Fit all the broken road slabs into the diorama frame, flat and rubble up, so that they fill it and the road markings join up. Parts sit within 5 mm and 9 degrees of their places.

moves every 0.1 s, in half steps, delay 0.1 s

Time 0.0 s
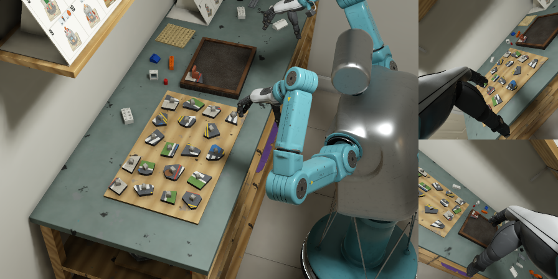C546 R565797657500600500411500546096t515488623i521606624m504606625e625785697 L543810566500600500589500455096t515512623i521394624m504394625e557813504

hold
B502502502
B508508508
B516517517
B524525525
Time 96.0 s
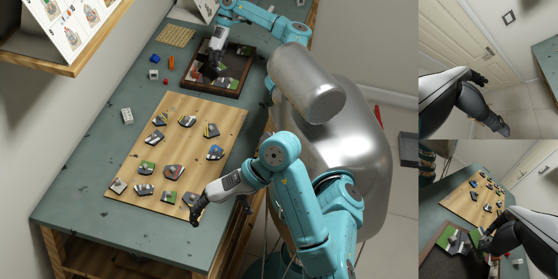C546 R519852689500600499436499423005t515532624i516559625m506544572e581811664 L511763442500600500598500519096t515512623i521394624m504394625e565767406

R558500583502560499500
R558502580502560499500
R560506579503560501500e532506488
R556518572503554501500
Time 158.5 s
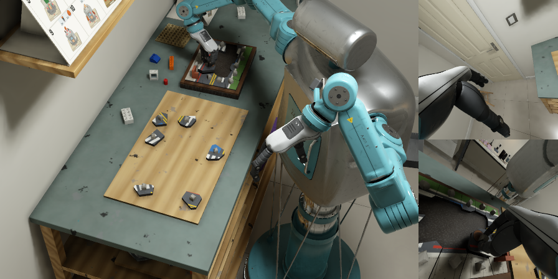C546 R505866700498600501570502428005t515531624i516559625m507544572e543784694 L542749464500600500593500537096t515512623i521394624m504394625e602753441

R499510498e492496498
R496508497
R499508498
R500506500
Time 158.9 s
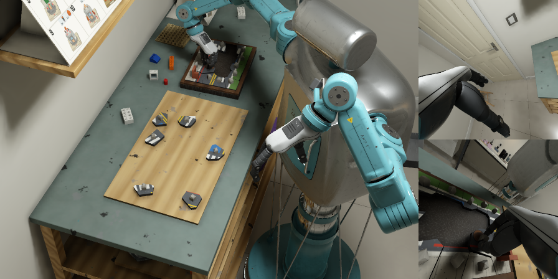C546 R505869699498600501570502428005t515531624i516559625m507544572e541784693 L542749464500600500593500537096t515512623i521394624m504394625e602753441

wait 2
Ri500499500
Rt500501500
Rt500499500i500501500
Rt500498500i500501500
Rt500497500i500502500
Rt500497500i500503500
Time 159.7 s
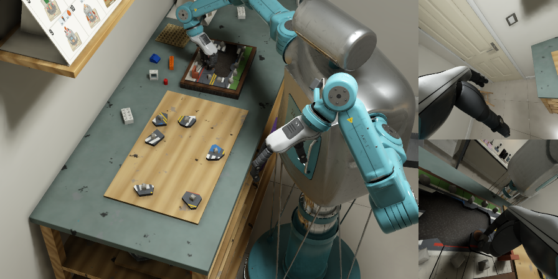C546 R505869700498600501570502428007t515530624i516561626m507544572e541784693 L542749464500600500593500537096t515512623i521394624m504394625e602753441

Ri499504500
Rt500499500m500500501
Rm500500502
Rt500501500
R499498498t500499500i500502500
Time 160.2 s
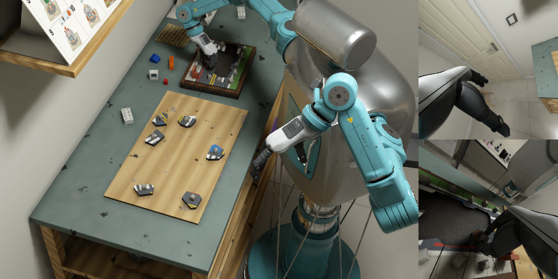C546 R505869700498600501570502428011t515528624i515565626m507544574e541784693 L542749464500600500593500537096t515512623i521394624m504394625e602753441

R499480498i500502500
R497458495
R489442472500492500500
R480436441499484498500
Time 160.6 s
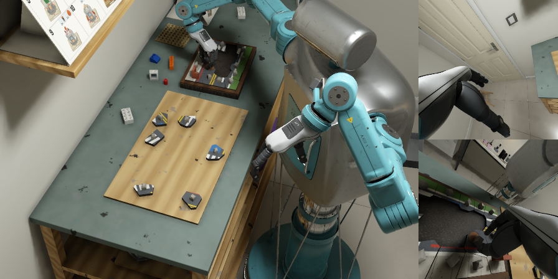C546 R503860695498600501572502431013t515527624i515566626m507544574e545783695 L542749464500600500593500537096t515512623i521394624m504394625e602753441

R469454412499476498500
R463478393499470498500
R462494382499468498500
R464500381499470498500
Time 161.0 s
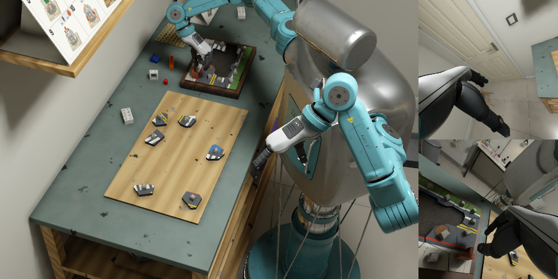C546 R496855675499600501584502446013t515527624i515566626m507544574e538782692 L542749464500600500593500537096t515512623i521394624m504394625e602753441

R468500381497470499500
R470500380497468499500
R474502378499468498500e420496447
R477506381499468498500
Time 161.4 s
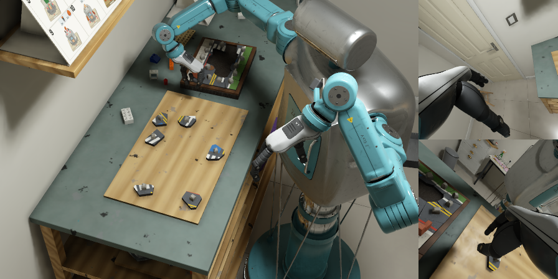C546 R489855646500600501595500470013t515527624i515566626m507544574e523782683 L542749464500600500593500537096t515512623i521394624m504394625e602753441

R480520395500472500500
R487540416500478500500
R491544448498486501500
R496538475
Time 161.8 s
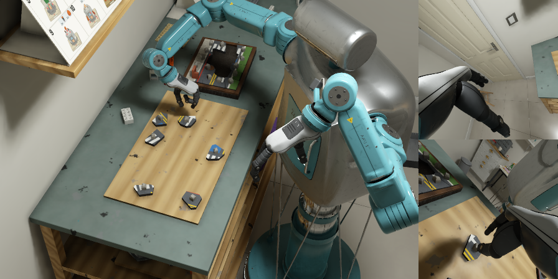C546 R486862631500600501599500484013t515527624i515566626m507544574e510784671 L542749464500600500593500537096t515512623i521394624m504394625e602753441

R501522493498498501500
hold
hold
hold
R498514501
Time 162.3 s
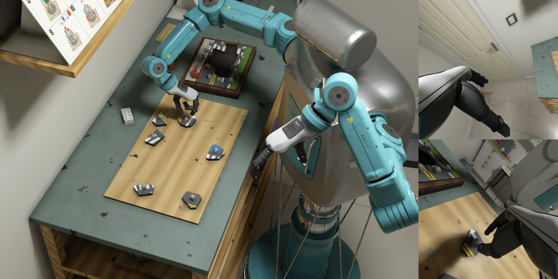C546 R487865630500600500599500485013t515527624i515566626m507544574e509785670 L542749464500600500593500537096t515512623i521394624m504394625e602753441

R498528501502500499500t500501500
R500532500
R500528500t500502500i500498500
R500518500i500497500
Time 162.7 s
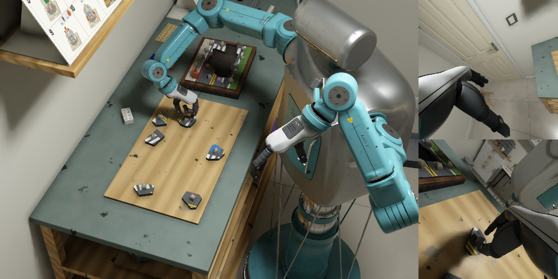C546 R486870630500600501599500485012t515528624i515566626m507544574e508788668 L542749464500600500593500537096t515512623i521394624m504394625e602753441

R500510500t500502500i500497500
R500506500t500505500i500494500
Ri501494500
Rt500505500i501493500
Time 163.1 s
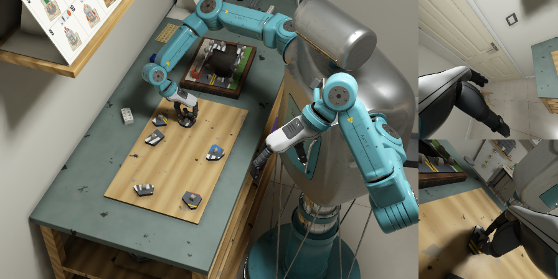C546 R486872630500600501599500485006t515531624i515561626m507544574e507789668 L542749464500600500593500537096t515512623i521394624m504394625e602753441

Rt500501500i500497499
Ri500497499m500500499
R499496498
R500478500m500500498
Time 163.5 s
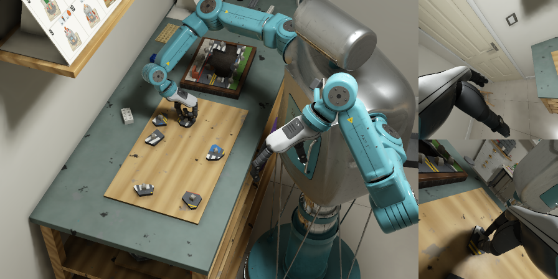C546 R486872630500600501599500485005t515531625i516559626m507544573e507788668 L542749464500600500593500537096t515512623i521394624m504394625e602753441

R501456502
R507428517500498500500
R515410537
R529426568500496500500
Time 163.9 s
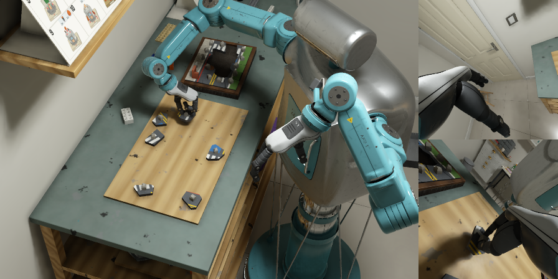C546 R487861633499600501599501486005t515531625i516559626m507544572e513783674 L542749464500600500593500537096t515512623i521394624m504394625e602753441

R543454597499494498500
R551478613499494498500
R555492616502494499500
R557500617502492499500
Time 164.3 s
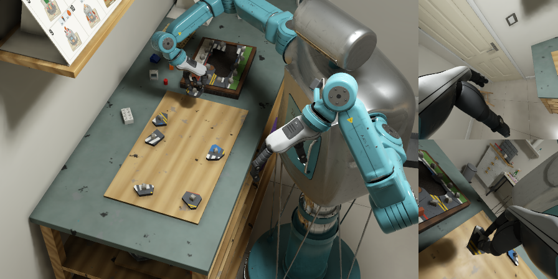C546 R497851653499600500599501489005t515531625i516559626m507544572e530782688 L542749464500600500593500537096t515512623i521394624m504394625e602753441

R559502616501492497500
R563502614501492497500e591510535 Le500500500
R564504611500492500500t501502499i500499499e590508529
R559518598500494500500e568490518 Le503498501
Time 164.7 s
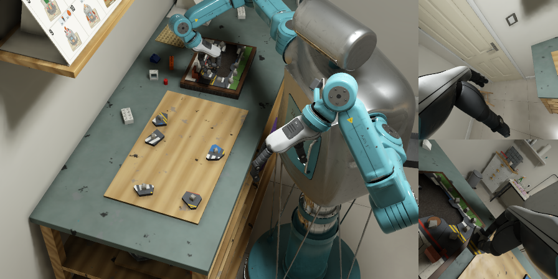C546 R510852678500600499600500495005t515531625i516559626m507544572e550783696 L542749464500600500593500537096t515512623i521394624m504394625e602753441

R549532583502496499500e541480510
R531536554502496499500e522488504
R514534526
R506522511
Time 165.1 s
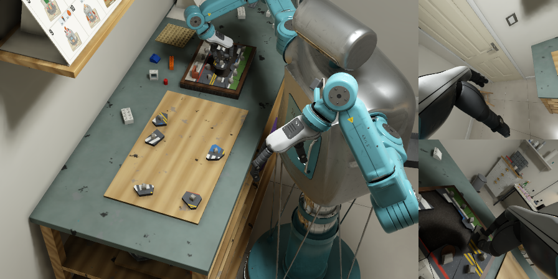C546 R519858693500600499600500498005t515532624i516559625m507544572e556781697 L542749464500600500593500537096t515512623i521394624m504394625e602753441

hold
hold
hold
R503518501501500506500
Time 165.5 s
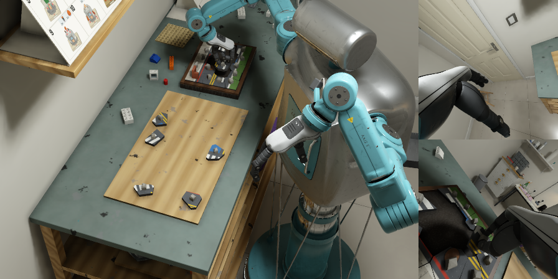C546 R519860693500600500600500498005t515532624i516559625m507544572e555781697 L542749464500600500593500537096t515512623i521394624m504394625e602753441

R504536500502498508500
R504534500501498506500
R500522500
R500516500
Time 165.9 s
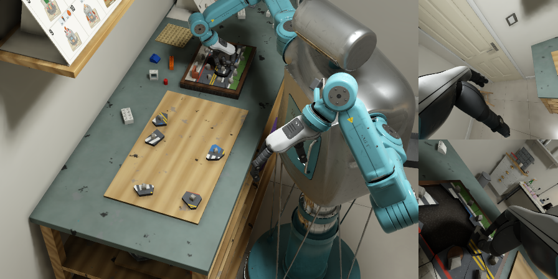C546 R520866694496600500600504499005t515532624i516559625m507544572e555781697 L542749464500600500593500537096t515512623i521394624m504394625e602753441

R500512500
R500510500500498500500
R502508499
R500508500500498500500
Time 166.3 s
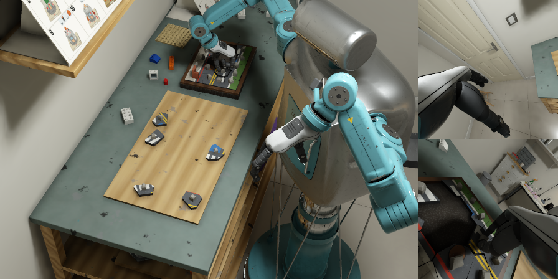C546 R520869694496600500600504500005t515532624i516559625m507544572e554781697 L542749464500600500593500537096t515512623i521394624m504394625e602753441

R500506500
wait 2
R500500500
hold
Ri500499500
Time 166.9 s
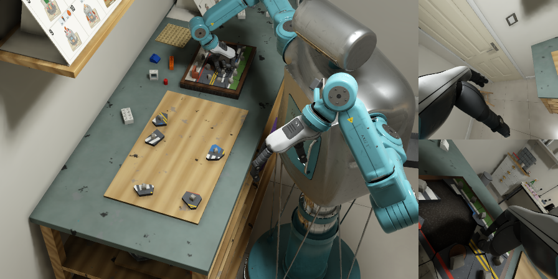C546 R520869694496600500600504501006t515530624i516560625m507544572e553781697 L542749464500600500593500537096t515512623i521394624m504394625e602753441

Rt500501500
Rt500499500i500501500
Rt500498500
Rt500497500i500502500
Rt500497500i499503500
Rt500499500i499504500m500500501
hold
R500496500t500499500i500504500m500500502
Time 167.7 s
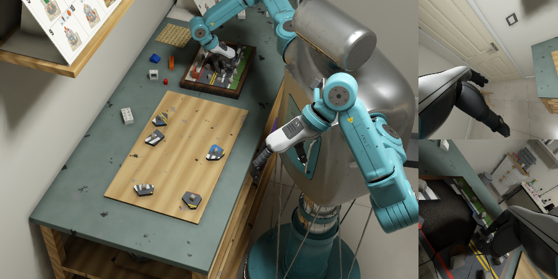C546 R520869694496600500600504501010t515529624i515563625m507544573e553781697 L542749464500600500593500537096t515512623i521394624m504394625e602753441

R500478500t500498500i500504500
R498458496500502500500i500503500
R485442472500510500500
R469436442499518498500
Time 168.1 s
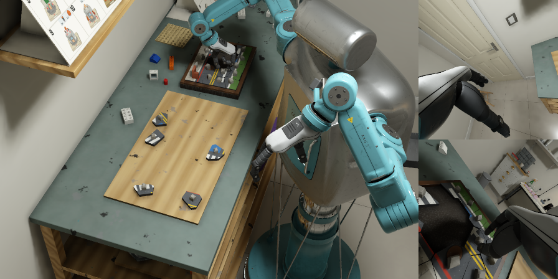C546 R519861691495600500600505497013t515527624i515567625m507544574e556780698 L542749464500600500593500537096t515512623i521394624m504394625e602753441

R452456414499526498500
R443480397499534498500
R440494387499536498500
R440498387499536498500
